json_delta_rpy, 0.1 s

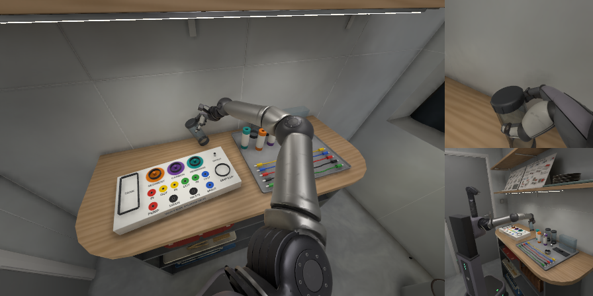R 623 -353 977, 20 61 -77, 90 -43 -11, 48, tips 13 13 105, 19 74 106, 6 74 105, -9 35 47. Base. Head -43 45. Camera 111 -58 1412, 52 -48 -70, -68 -74 0

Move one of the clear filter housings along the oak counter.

{"arm": {"position": {"x": 2.4, "y": 8.4, "z": -1.7}, "rotation": {"roll": 4.3, "pitch": -2.8, "yaw": 3.2}, "grip": 0.41}}
